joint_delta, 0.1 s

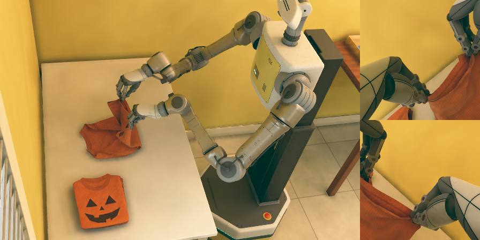R joints 30 25 -33 110 7 -63 36, 709 -117 963, 40 12 -91, 87 26 42, 0, tips 18 46 135, 26 52 135, 5 54 137, -11 52 131. L joints 37 23 -49 108 -7 -74 58, 688 41 961, 42 -6 -91, -90 13 -42, 0, tips 18 -49 135, 27 -56 136, 8 -49 134, -11 -51 132. Torso joints 754. Base. Camera 932 1303 2365, -23 -65 -72, -97 21 12

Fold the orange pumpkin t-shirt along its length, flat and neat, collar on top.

R444503499574448501512500t505538479i493479489m500486492 L465508475565439480514500t505461478i491525488m498507496r500500500 B500500500
